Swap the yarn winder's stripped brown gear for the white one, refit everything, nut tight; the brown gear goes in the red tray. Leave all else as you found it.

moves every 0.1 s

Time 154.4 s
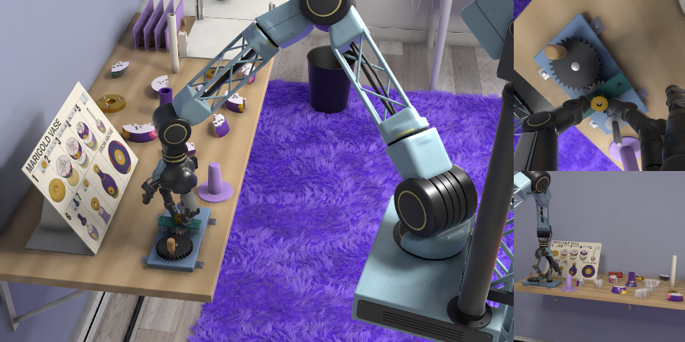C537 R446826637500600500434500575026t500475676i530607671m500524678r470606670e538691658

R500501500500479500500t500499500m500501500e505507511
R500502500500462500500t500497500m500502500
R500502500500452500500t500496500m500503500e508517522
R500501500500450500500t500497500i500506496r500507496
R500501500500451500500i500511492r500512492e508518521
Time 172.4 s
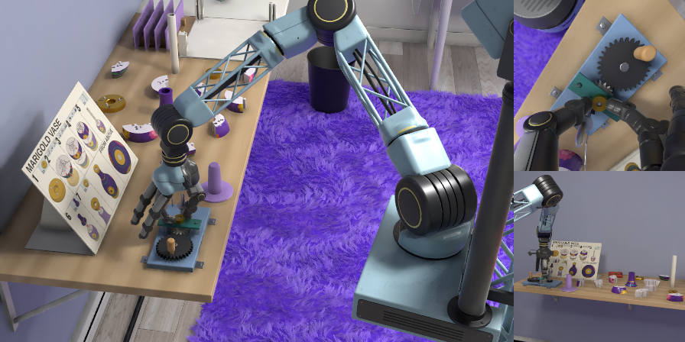C537 R446827638500600500408500460019t500478675i530609669m500520677r470608669e543707674

R500501500500543500500i500492505r500492505e498482486
R500501500500546500500i500492505r500492505
R500501500500547500500i500492504r500491504e497480482
R500500500501547500500
R500501500500544500500r500495502e497482483
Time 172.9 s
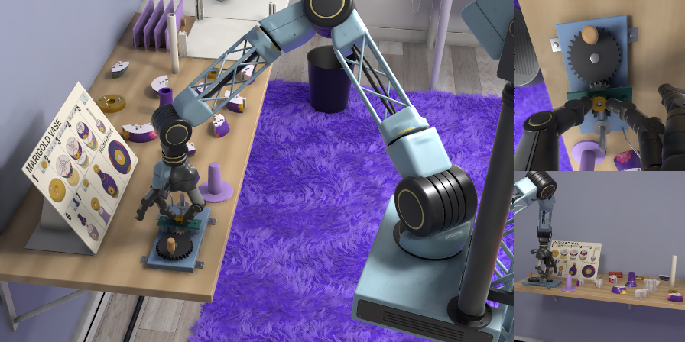C537 R446827638500600500408500539019t500478675i530598675m500520677r470596675e541698666

R500501500500537500500i500496501
R500501500500523500500
hold
hold
hold
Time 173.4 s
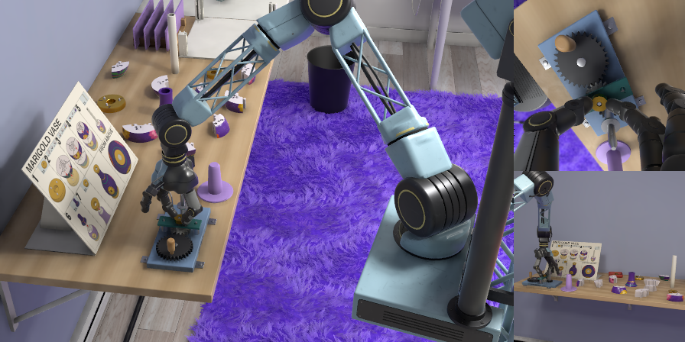C537 R446827637500600500421500562019t500478675i530594676m500520677r470595676e539694662

R500500500t500516494m500476490
Rt500501500m500499500
R500500500500498500500t500499500m500501500
R500501500500493500500e504502505
R500502500500478500500t500500499
R500502500500462500500t500499500i500502499m500500499r500502499e507514517
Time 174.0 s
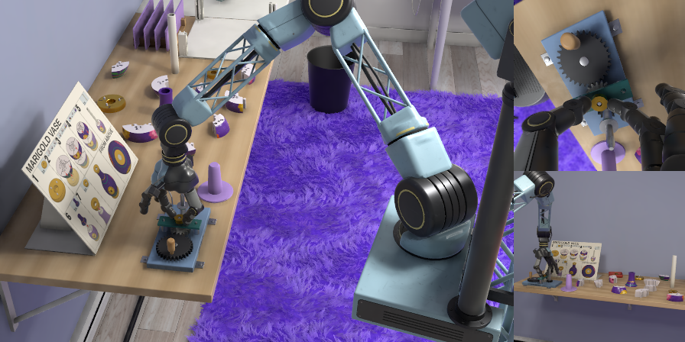C537 R446827637500600500414500551024t500476675i530594676m500523677r470595676e540696664

R500501500500453500500t500497500m500503500
R500501500500453500500t500498500i500524486m500501500r500526484e508518519
R500501500500461500500t500504499i500526484m500492498r500526484
R500502500500471500500t500510497i500513492m500485495r500512493
R500501500500484500500t500512496i500495504m500482494r500492505
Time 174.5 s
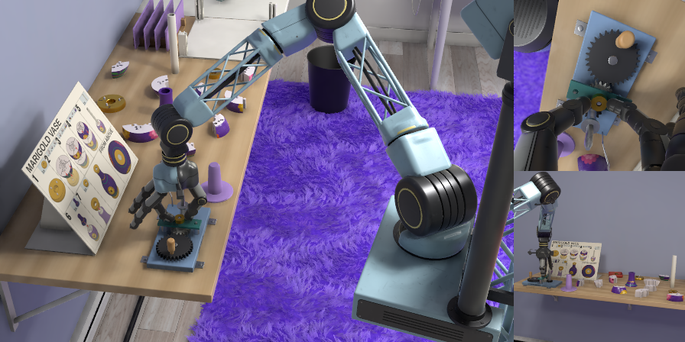C537 R446827638500600500402500482022t500476675i530617663m500521677r470618662e542704672

Ri500492505r500492506
Rt500510497i500492505r500492505
Ri500492505r500492505
Ri500493504r500492505
Rt500516495i500493504m500475490r500492504
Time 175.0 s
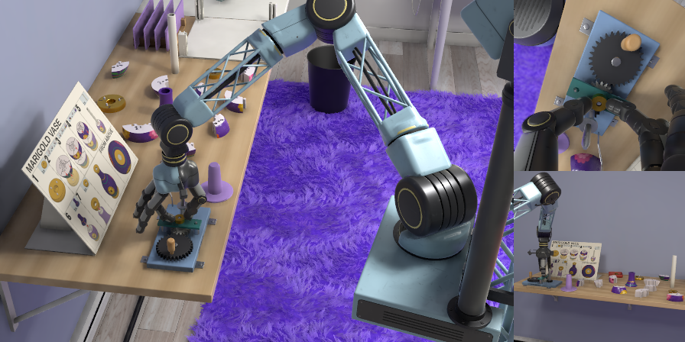C537 R446827637500600500403500477020t500477675i530604671m500520677r470604672e542704672

Rt500526489i500495503m500461480r500495502
R500501500500506500500t500529486i500495503m500457475r500496502
R500502500500521500500t500530486i500496502m500456475r500497502e500492494
R500502500500535500500i500496502r500497502
R501504500500542500500t500528487m500459477r500497501e497484486
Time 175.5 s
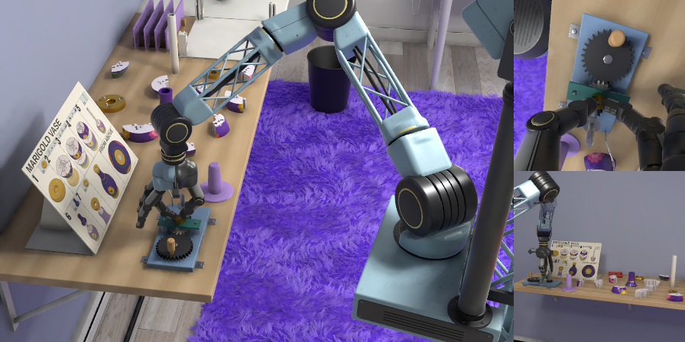C537 R446825637500600500400500502005t500486672i530597675m500514675r470597676e542701669

R502507501500537500500t500519491m500465480
R503507500500522500500t500518491m500467481
Rt500517492i500499500m500468483
R502507500t500516493m500469484
Rt500515493m500470484
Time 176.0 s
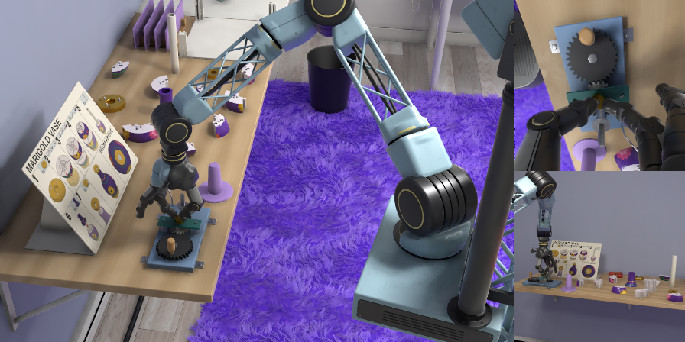C537 R446825637499600500406499534006t500485672i530594676m500514675r470595676e541697666

hold
Rt500510496i500506497m500477489r500505498
R502506500t500497501i500519490m500495498r500516491
Rt500486503i500524486m500511502r500522487
Rt500483504i500520487m500515503r500520487
Rt500480505i500513489m500518504r500515488
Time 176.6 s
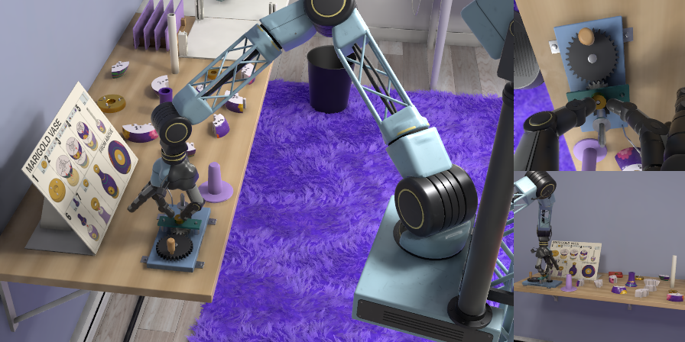C537 R446825637500600500406500534023t500479673i530620661m500525677r470618662e541697665

Rt500479505i500507494m500510502
Rt500489502m500502500r500505496
Rt500499500i500504496
Rt500503500i500502498
R500499500t500499500m500504500
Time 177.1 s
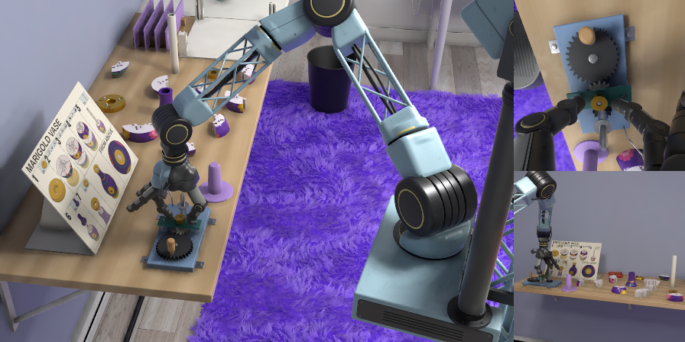C537 R446827637500600500406500535040t500466676i530623659m500530678r470625656e541697666

R500491500t500495500i500503497m500507500
R500484500500501500500m500506500
R501480500499502501500
R502480501498506504500e519485498
R503481503497514510500e530479498
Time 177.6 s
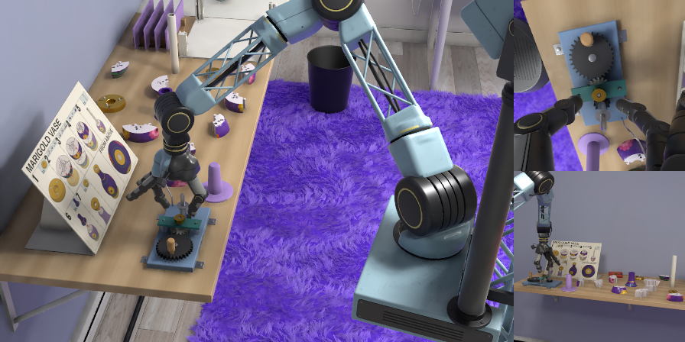C537 R446818638496600499408497540052t500461676i530623659m500536678r470625657e545693664

R505483503495521515500e539474495
R507483506493525518500e545471493
R510483509491526519500e549471491
R513483513489526519500
R517484516487525518500e551475488
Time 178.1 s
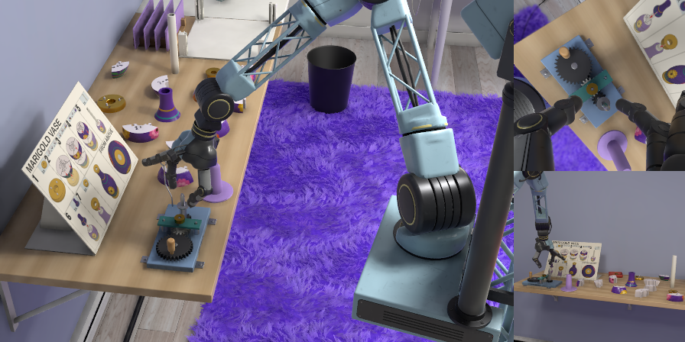C537 R450808642464593494438481576052t500461676i530623659m500537678r470625657e566679660

R520485522486525517500e549476485
R524487527486524517500e548480486
R527490531487522515500e548489495
R529493534488520513500e549498505
R531498538489520511500e550506511
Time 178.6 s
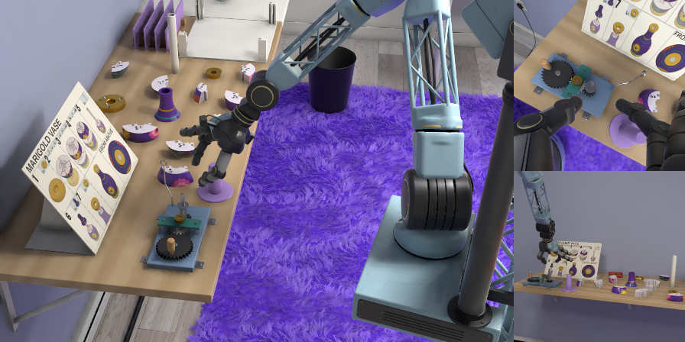C537 R462802657440579495477489597052t500461676i530623659m500537678r470625657e588671655

R534503541490521510500e549509511
R535510541492523509500e536505504
R534517540494525508500e517497496
R529527534497528508500e492492491
R524533527499530508500e475495495
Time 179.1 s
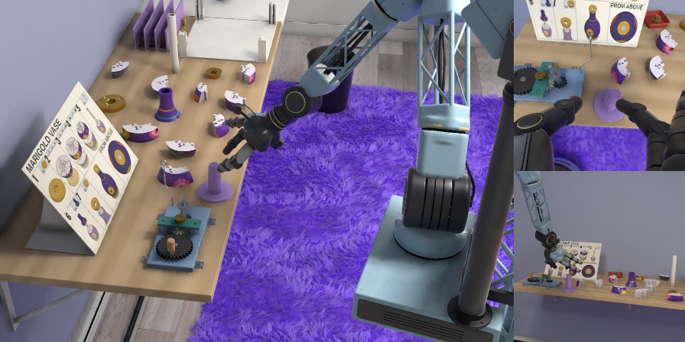C537 R478809676429569514519499598052t500461676i530622659m500537678r470625657e601672657

R513530514501525506500e466499499
R506524506501520504500e468502502
R503514501501512503500e477500499
hold
R499502499501501500500
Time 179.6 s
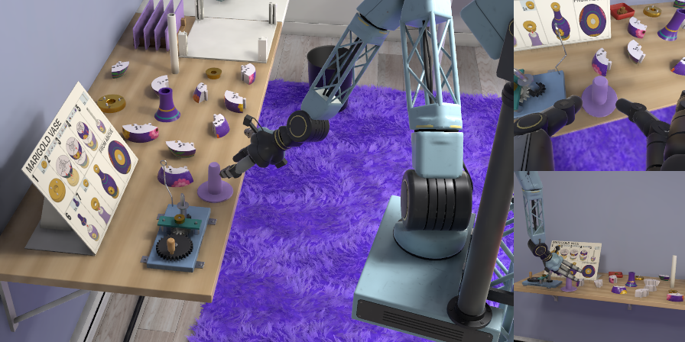C537 R481817679431565531542501591052t500461676i530622659m500537678r470625657e589674659

hold
hold
hold
R495506503
R489511506
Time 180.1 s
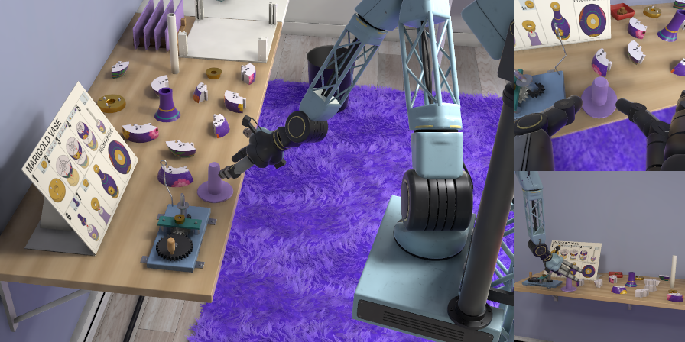C537 R480818680431565532542500591052t500461676i530622659m500537678r470625657e588675660

R483517508
R481518509
R481519509
R481518508t500503500i500502498m500498500
R486515506t500506500m500495500
